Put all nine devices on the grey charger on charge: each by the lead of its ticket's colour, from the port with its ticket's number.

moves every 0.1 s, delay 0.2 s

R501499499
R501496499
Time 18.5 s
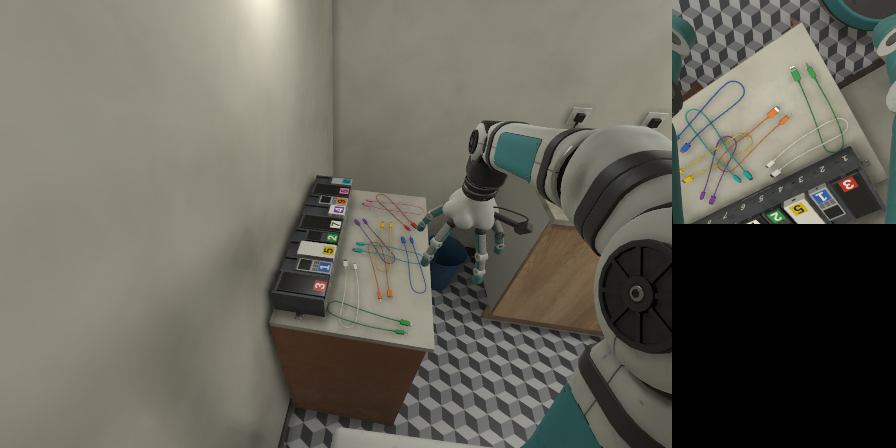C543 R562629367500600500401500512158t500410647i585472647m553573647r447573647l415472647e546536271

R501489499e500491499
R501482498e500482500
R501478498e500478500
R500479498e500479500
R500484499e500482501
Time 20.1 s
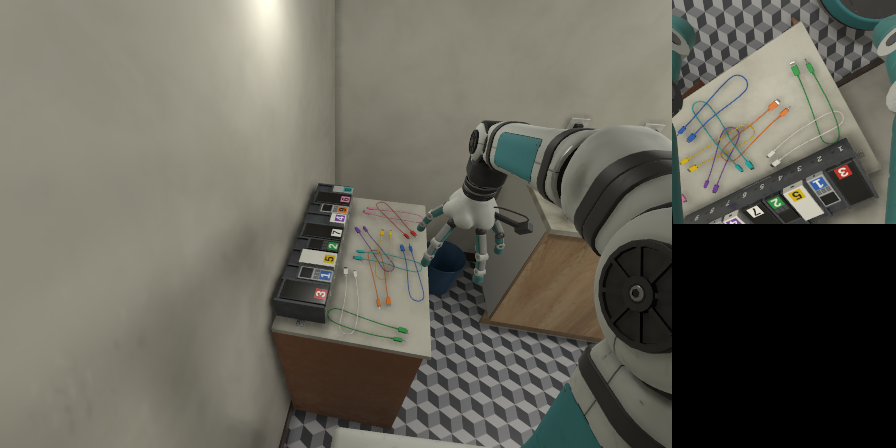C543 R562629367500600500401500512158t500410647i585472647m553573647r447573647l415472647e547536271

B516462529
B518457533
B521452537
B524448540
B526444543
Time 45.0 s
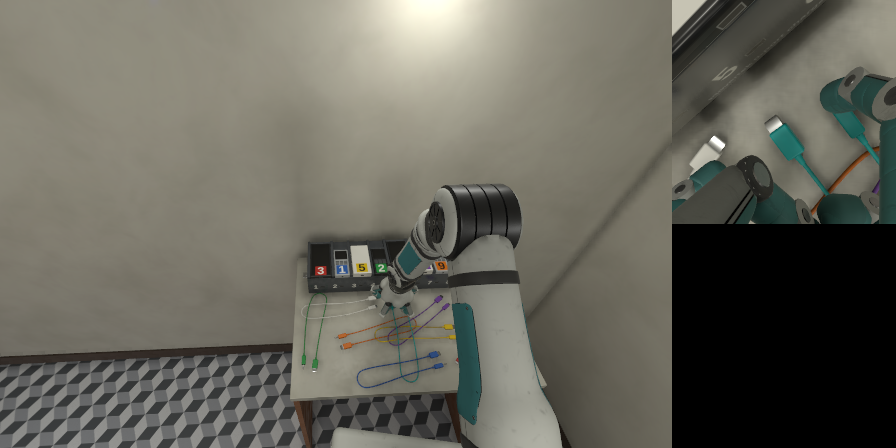C543 R542723393505596527497527404039t500528600i544485646m516522609r484522608l456486646e541573327

Ri494502498l506502498
Ri494502498l506502498
R500501499i492503498l508503497
R500508499499500501500i492503497l508503497
R501515499i492503497l507503497
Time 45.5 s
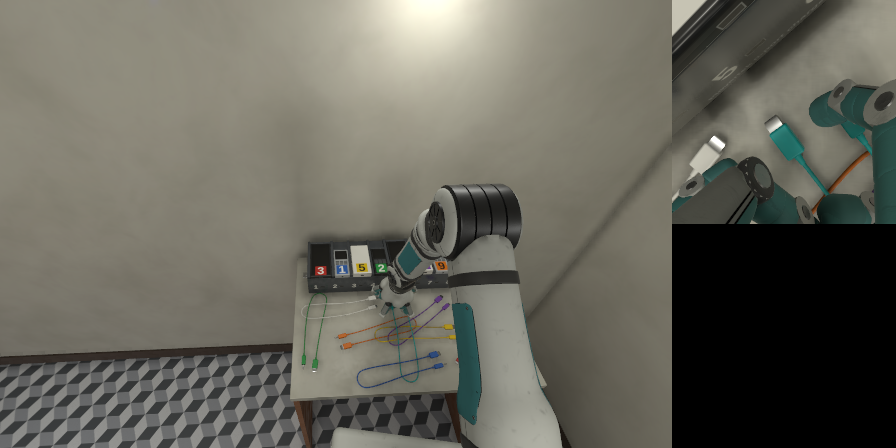C543 R542723393505596527497527404039t500528600i535488643m516522609r484522608l465488643e541574327

R501514499498501500500i493503497l507502497
R501510499498501500500i493502497l507502497
R501507499i493502497l507502496
R501506498i493502496l507502496
R501504499i493502496l507502496
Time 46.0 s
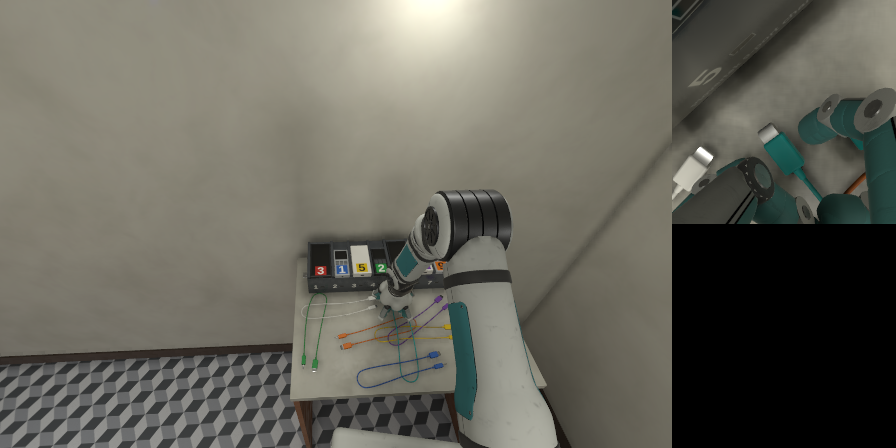C543 R542730393505597524496524403039t500528600i524492639m516522609r484522608l476492639e541579331

R501502500499500500500i493502496l507502496
R501501499i493502496l506502496
Ri494502496l506502496
Ri494502495l506502495
R500499499i494502495l506502495
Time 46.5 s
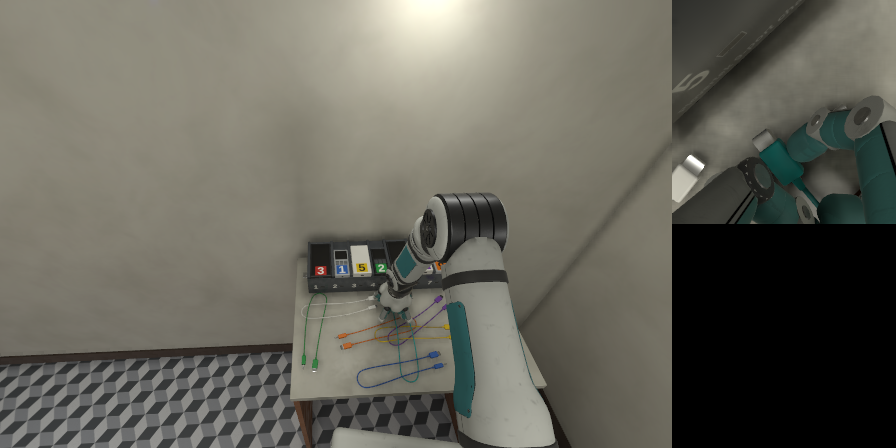C543 R542732393505597523496523403039t500528600i515495634m516522609r484522608l485495633e541581331

hold
R501498499l506501496
R501496499
R501493499
R500491499
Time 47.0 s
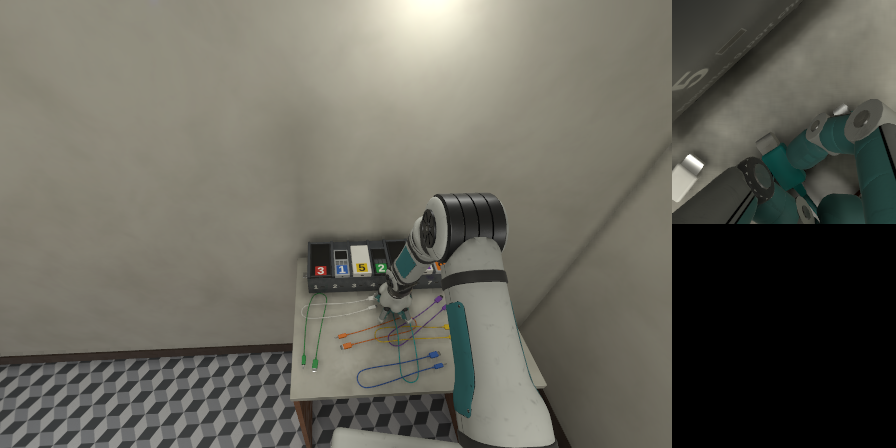C543 R542732393505597523496523403039t500528600i514497633m516522609r484522608l485496632e541580331

R500489499
R501487499
R501488499
R501493499
hold
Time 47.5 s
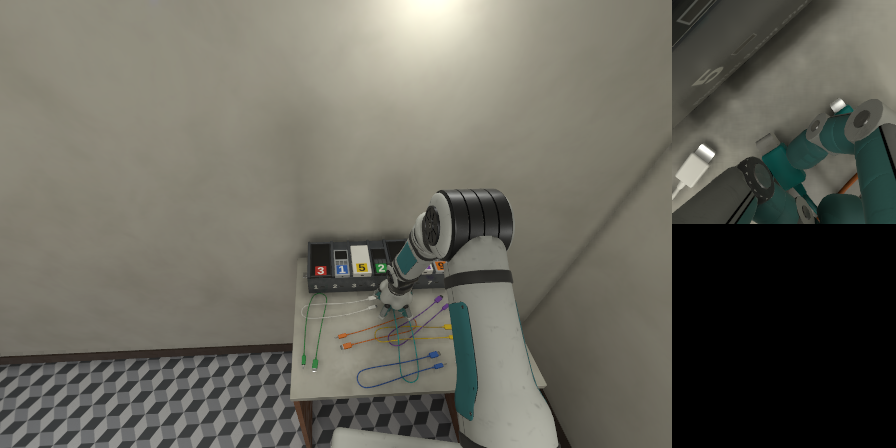C543 R542727393505597523496524403039t500528600i514497633m516522609r484522608l485496632e541576329

hold
R493493497501495499500
R483487494502489498500
R473481490504481497500
R468478485504475496500
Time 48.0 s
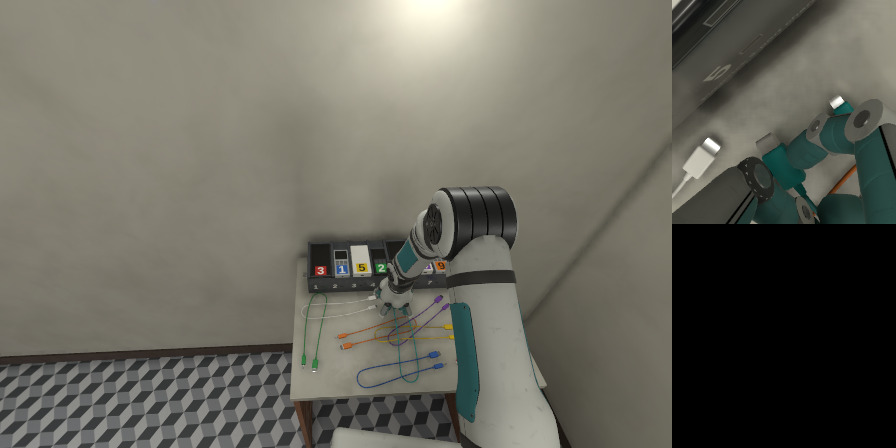C543 R541725392505597524499524403039t500528600i514497633m516522609r484522608l485496632e540575328

R469483480503473496500
R473492477502474496500
R478498476500475495500
R482501476499477495500
R487502479500482498500
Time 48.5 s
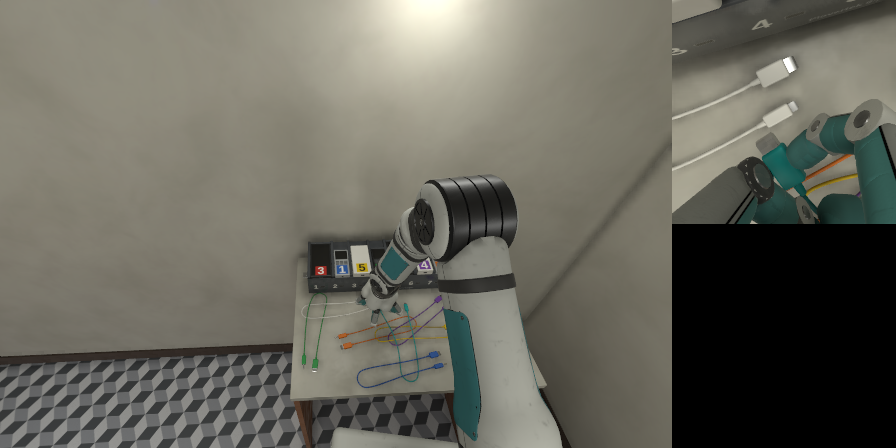C543 R524716384499595530547527416039t500528600i514497633m516522609r484522608l485496632e532565320

R490503482501486501500
R492503484501488504500
R490503482500486503500
R487503477498481499500
R484504474497476498500
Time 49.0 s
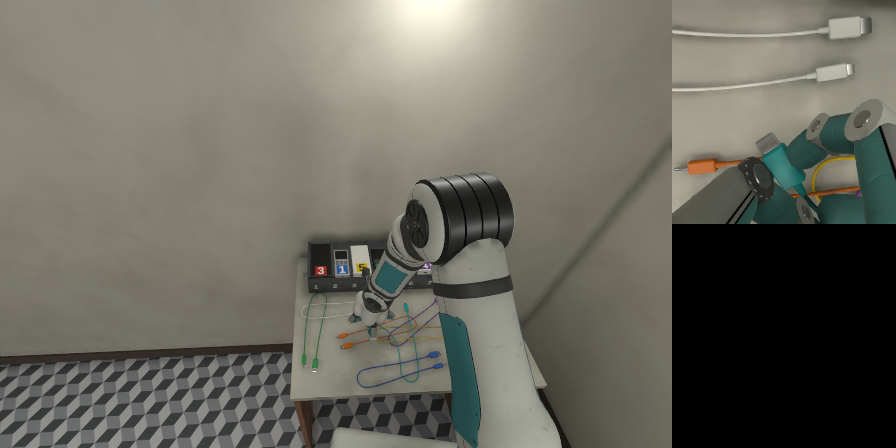C543 R517718374490595530571527435039t500528600i514497633m516522609r484522608l485496632e530563318

R483505471497474499500
R481507466496471501500
R478509461496467502500
R479512457495466502500
R481516456493467502500
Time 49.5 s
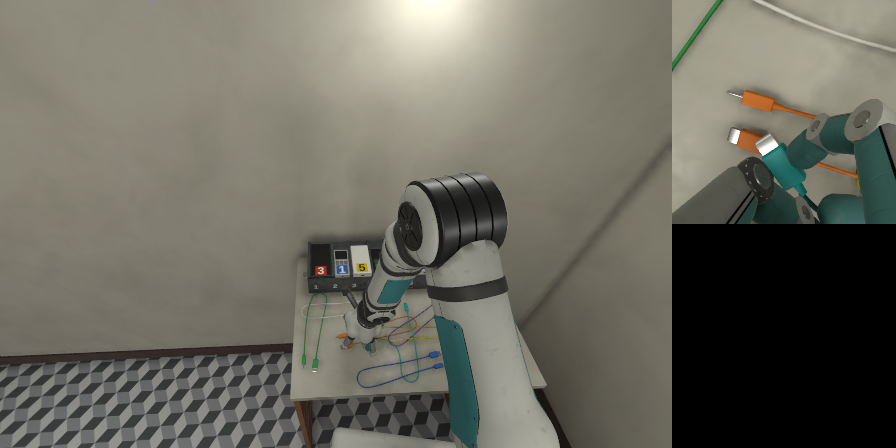C543 R506721358480596517594524475039t500528600i514497633m516522609r484522608l485497632e526564317

R486517461493474501500
R493515471494483501500
R498509482496491501500
R500503492
R501500497500499500500
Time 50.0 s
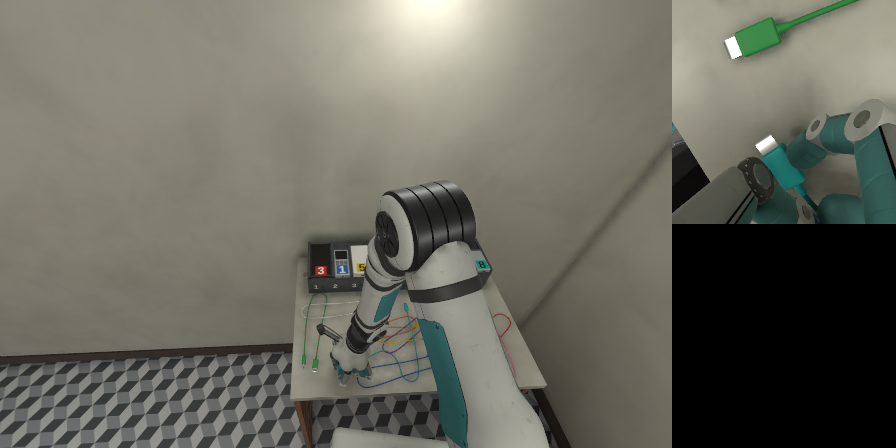C543 R498729338474597495595526519039t500528600i514497633m516522609r484522608l485497632e521569321

hold
hold
Ri496500498l504500498
hold
hold
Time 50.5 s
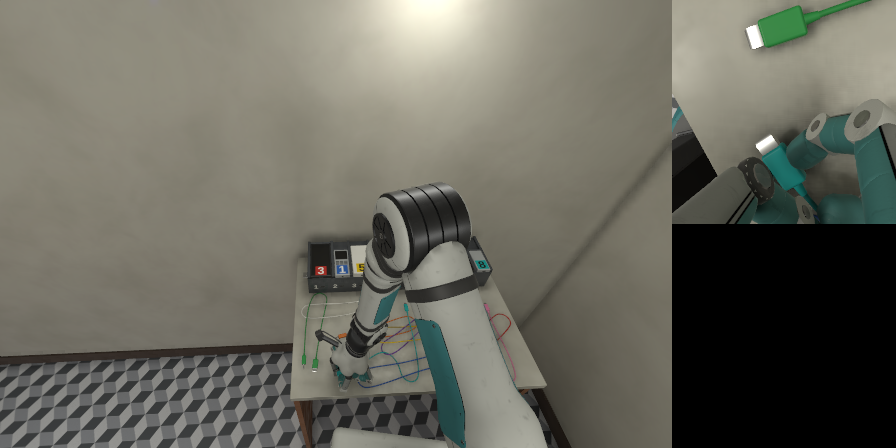C543 R498730337474597494594526520038t500528600i514497633m516522609r484522608l485497632e521569321

Ri501500500l499500500
hold
Ri501499500l499499500
Ri502498502l498498502
hold
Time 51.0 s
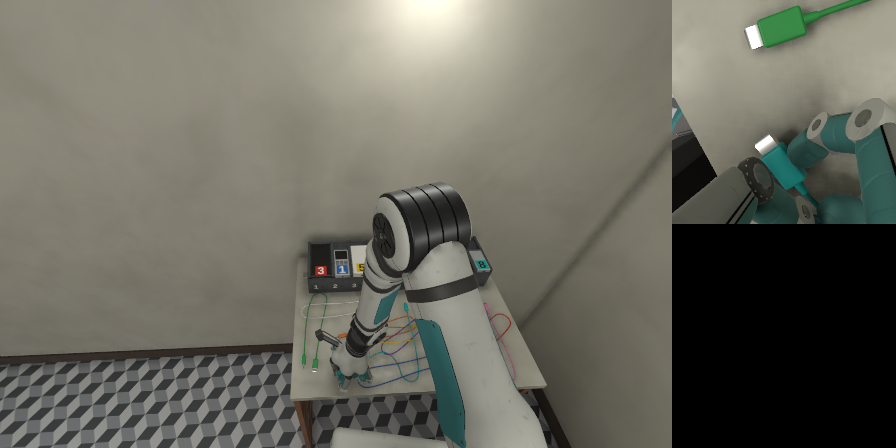C543 R498730337474597494594526520038t500528600i515497633m516522609r484522608l484497632e521569321

hold
Ri502499501l498499501
Ri502499501l498499501
hold
Ri502499501l498499501
Ri502499501l498499501
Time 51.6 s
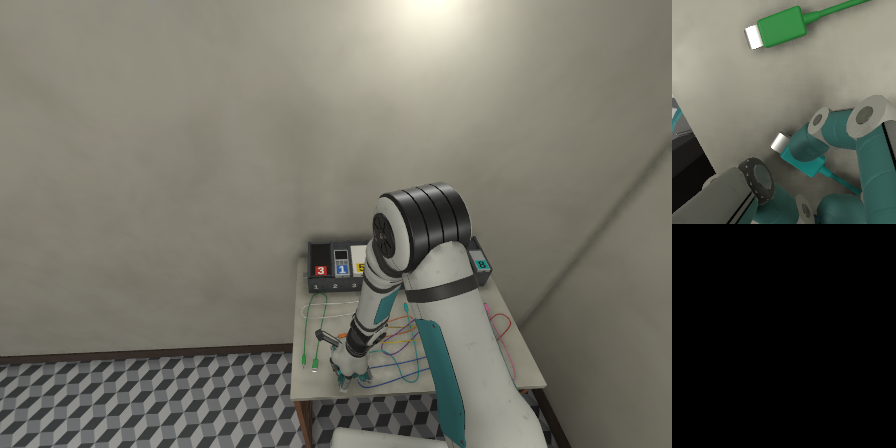C543 R498730337474597494594526520039t500528600i519494635m516522609r484522608l481494635e521569321

Ri502499501l498499501
R500498499i504499502l496499502
R500493498i504499502l496499502
R501487496t500500499i504499502l496499502
R501479493i504499502l496499502
R501473492t500500501i504498502l496499502
R501481494t500500501i504498502l496499502
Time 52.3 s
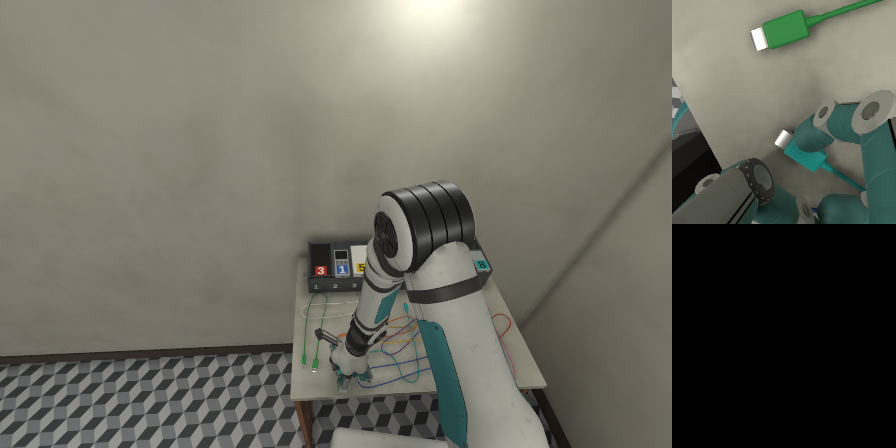C543 R498727337474597494594526520039t500528600i523493638m516522609r484522608l477493637e521567319

Ri504498502l496498502
Rt500500499i504499502l496498502
Ri504499502l496498502
R502499500500501500500t500500501i521493505l480493505
R507495504501505500500t500500501i521493505l479493505
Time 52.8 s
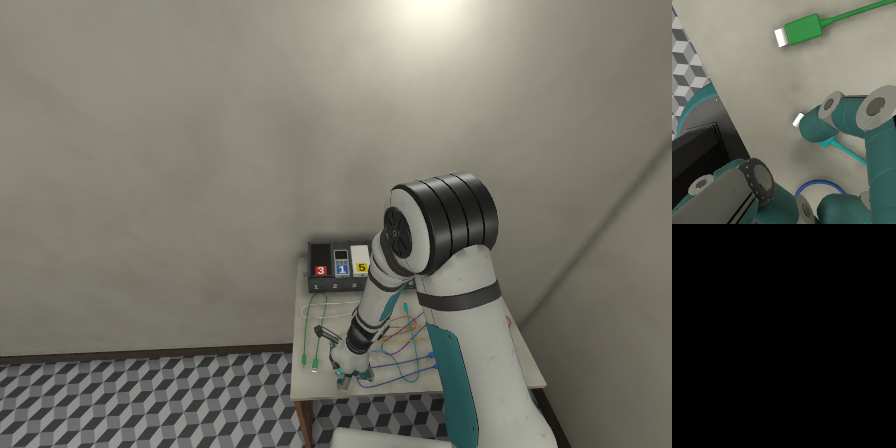C543 R498720335474597494594526520039t500528600i529490641m516522609r484522608l471490640e523561313

R514492511502511500500i521493504l479493504
R525494522503522499500i514496502l486496502
R534498531504532498500
R537500535504536497500
R536501534504536497500
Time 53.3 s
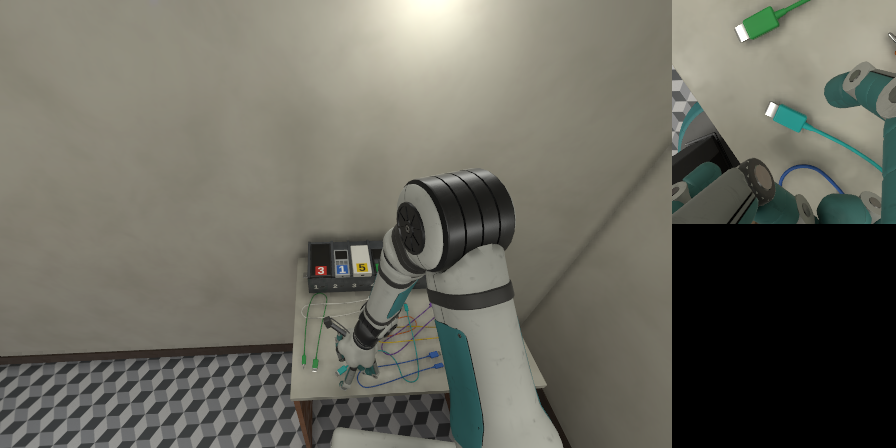C543 R506718343475597504597525496039t500528600i554483647m516522609r484522608l446482646e530559314

R532501530504534496500
R529500526503531496500
R525499524502528499500
R522500521502524500500
R518499517501519498500
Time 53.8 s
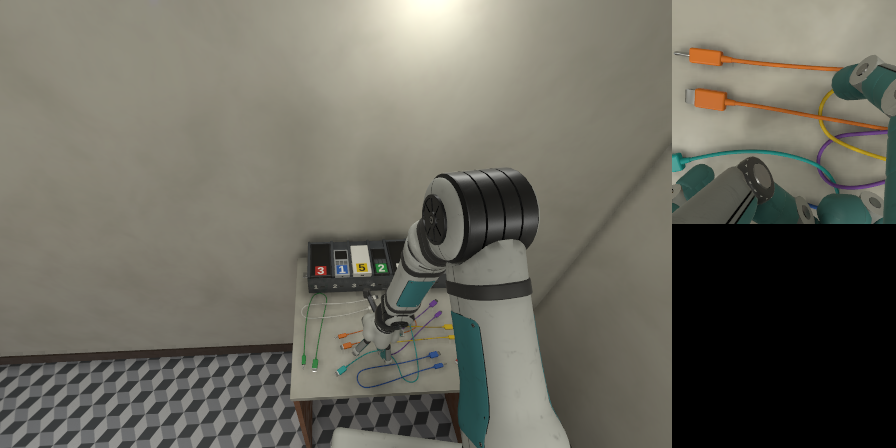C543 R522719359488597520580522444039t500528600i556482647m516522609r484522608l444482646e534560316

R513499513501514496500
R511499512500511495500
R513499512499512497500
R517499516500518501500
R522500520500523504500
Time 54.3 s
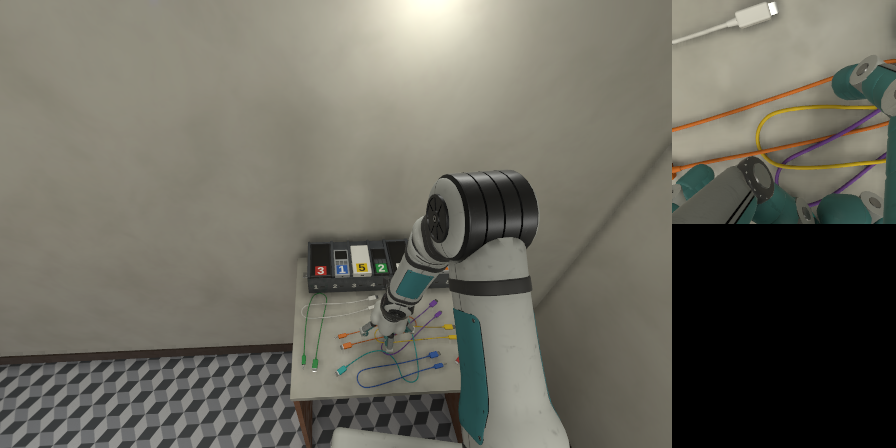C543 R532719368500597524557520421039t500528600i556482647m516522609r484522608l444482646e536562318

R525500523500525505500
R527500526501526504500
R531501530501527504500
R530504529501525504500
R522508520501518504500
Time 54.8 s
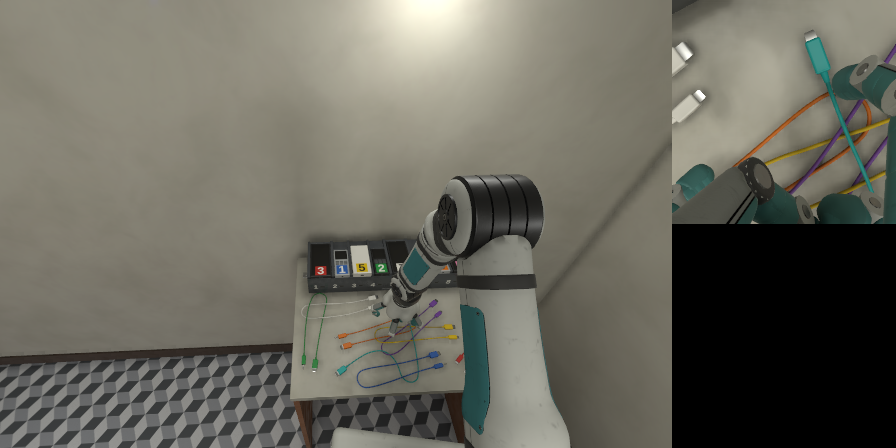C543 R545720381505597523514522403039t500528600i556482647m516522609r484522608l444482646e544568323

R512509510500510502500
R505505503500504501500
hold
hold
hold
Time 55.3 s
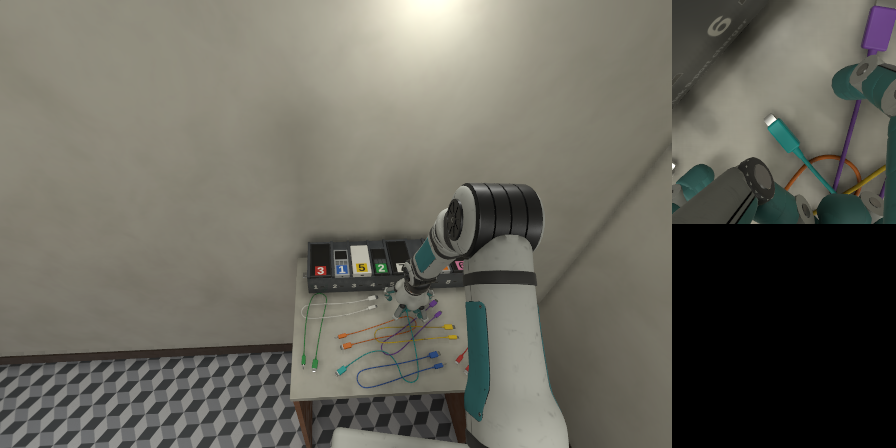C543 R554724389506597522489522403039t500528600i556482647m516522609r484522608l444482646e547573327

hold
hold
Rt500500501
R501499499
Rt500500499
Rt500500499
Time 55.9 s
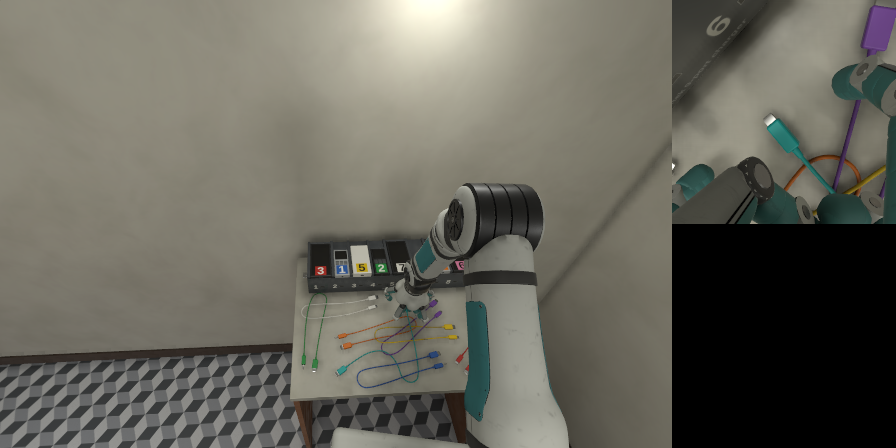C543 R554724389506597522490522403039t500528601i556482647m516522609r484522608l444482646e547573327

Ri493502500l506502500
Ri497501501l503501501
hold
Rt500500501i493502499l507502499
Ri493502499l507502499
Rt500500499i493502499l507502499
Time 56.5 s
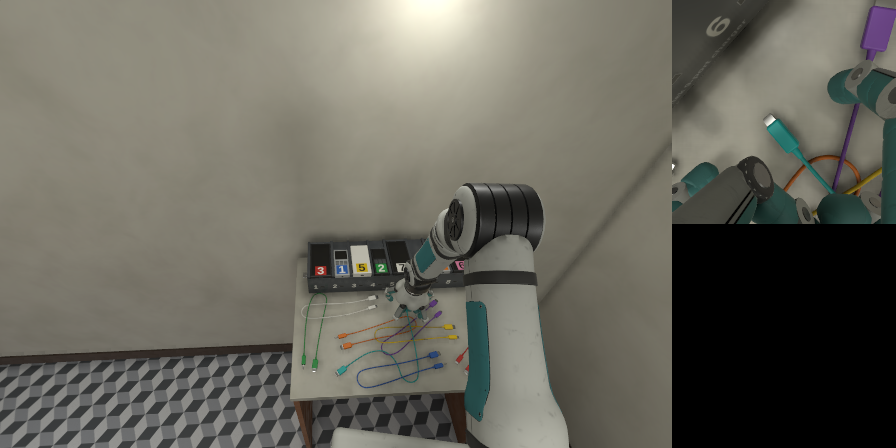C543 R554724389506597522490522403039t500528600i552483648m516522609r484522608l448483647e547573327

Rt500500499i493502499l507502499
Ri493502499l507502499
Ri493502499l507502499
Ri493502498l507502498
Rt500500501i493502498l507502498
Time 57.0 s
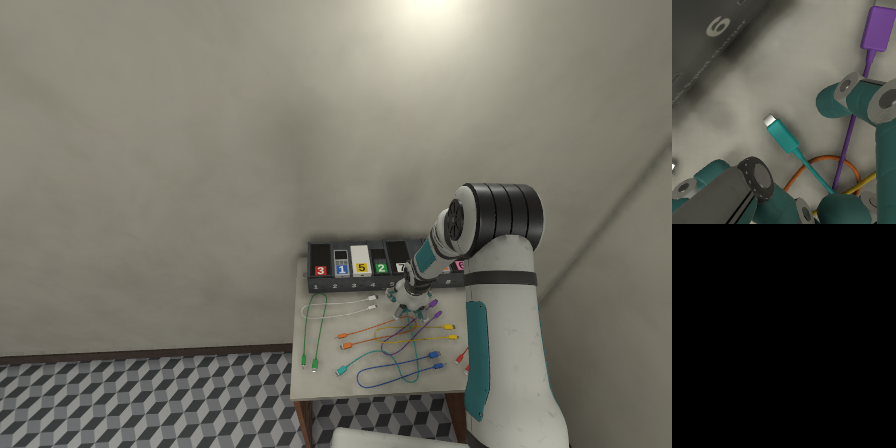C543 R554724389506597522490522403039t500528600i542486646m516522609r484522608l458486645e547573327

Ri493502498l507502498
Ri493502498l507502498
R501501499t500500499i492503497l507503497
R501508500500501500500i493503497l507503497
R501516501499502500500i493503497l507503497
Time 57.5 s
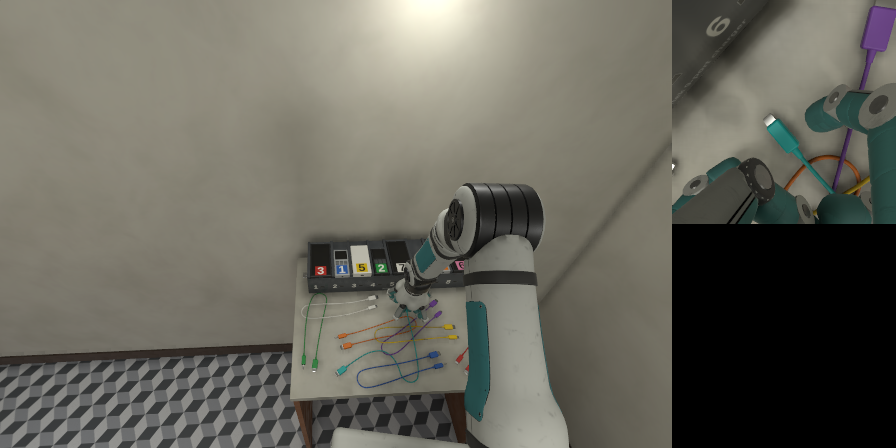C543 R554724389506597522490522403039t500528601i532489643m516522609r484522608l468489643e547573327

R501514502498502500500i493502497l507502497
R501509502498503500500i493502497l507502497
R501506501498502500500i493502496l507502496
R501506500i493502496l507502496
R501504500500501500500i493502496l507502496
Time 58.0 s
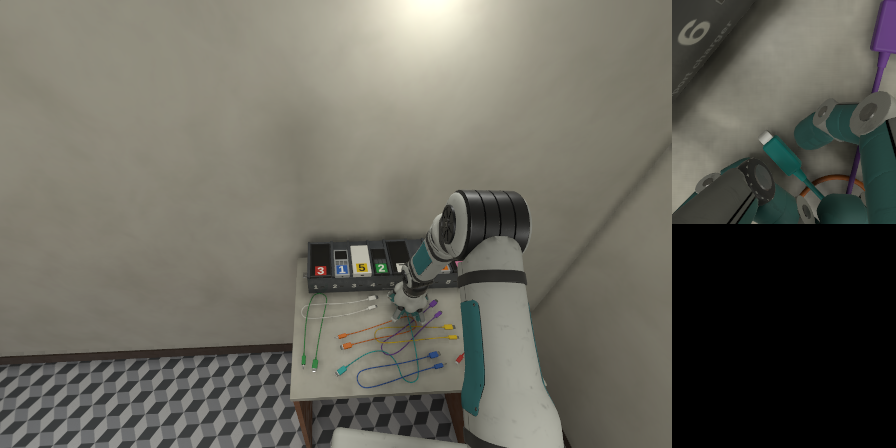C543 R554730390507598519486519403039t500528600i522493639m516522609r484522608l478493638e547578330

R501503499i493502496l506502496
Ri494502496l506502496
Ri494502495l506502495
Ri494502495l506502495
Ri494502495l506502495
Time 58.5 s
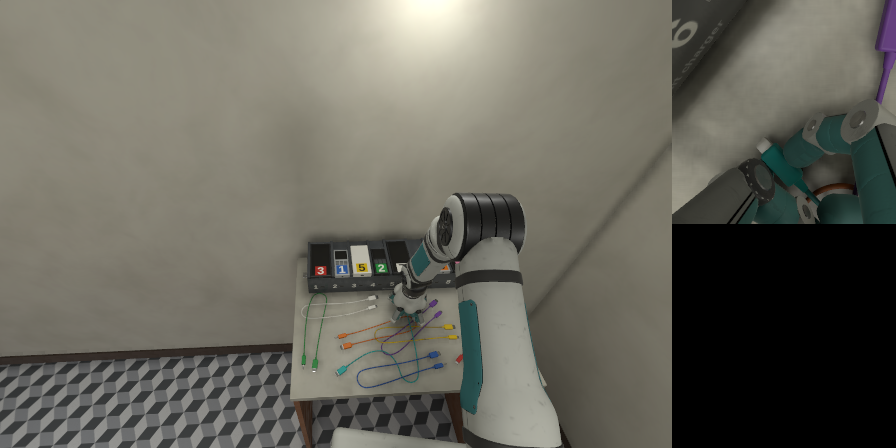C543 R554732390507598518485519403039t500528600i512496633m516522609r484522608l487496632e547581331

Ri494501495
R500498499
R500496499
R501493499
R501491499i494499496
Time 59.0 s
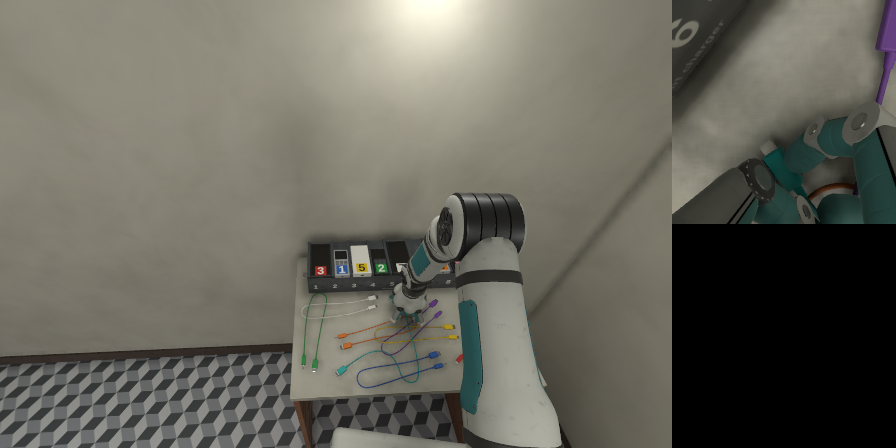C543 R554732390507598518485519403039t500528600i512498631m516522609r484522608l487497631e547580331

R501489499
R501487499
R501488499
R500493499
R500497499
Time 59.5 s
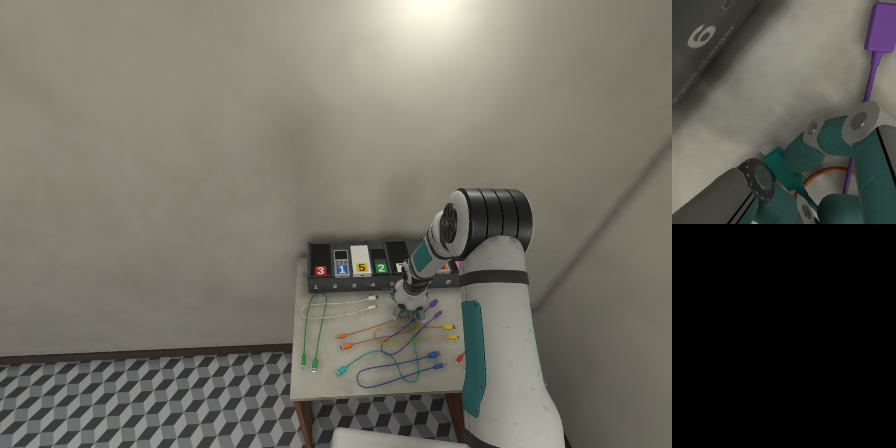C543 R554727390507598518485519403039t500528600i512497632m516522609r484522608l487497631e547577329

hold
hold
R503498489498506501500
R506496478497513501500
R509495469497522501500
R511494464498530500500
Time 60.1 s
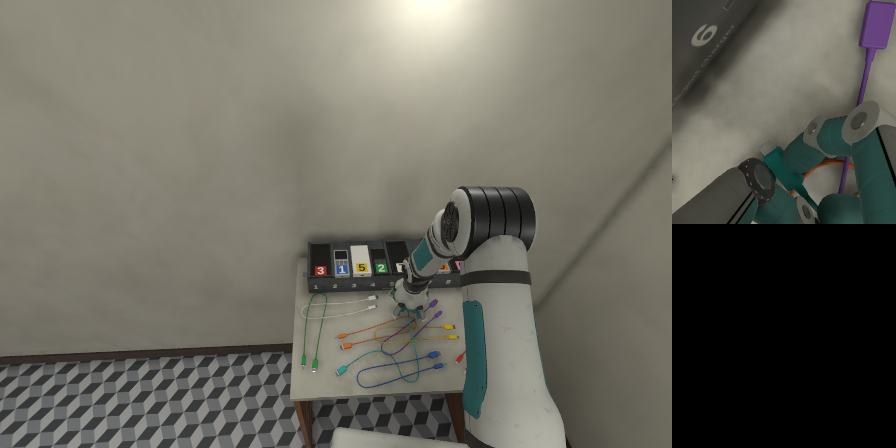C543 R554726387507599516478517404039t500528600i512497632m516522609r484522608l487497631e547574327

R514496465498534499500
R518498470499535499500
R521500474500536498500
R523501476501537497500
R524502477502537497500
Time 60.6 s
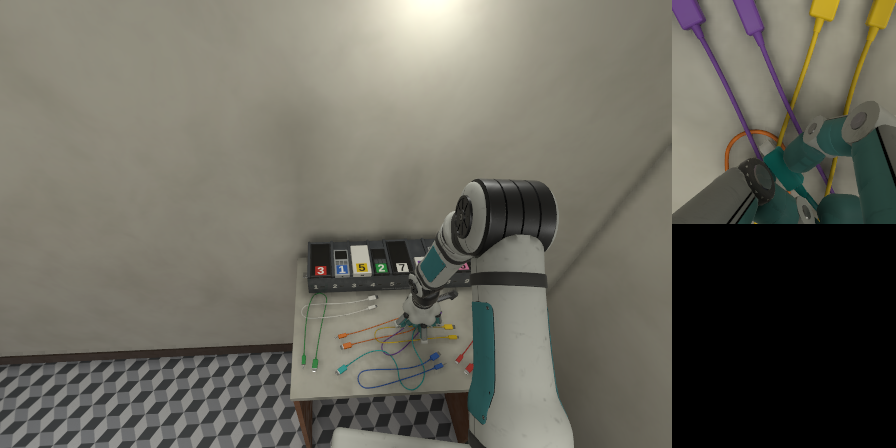C543 R562724370514599506429515432039t500528600i512497631m516522609r484522608l487497631e550569324

R526503478503537496500
R529507478503538495500
R530511480504537495500
R525514489504529496500
R518515496502520497500
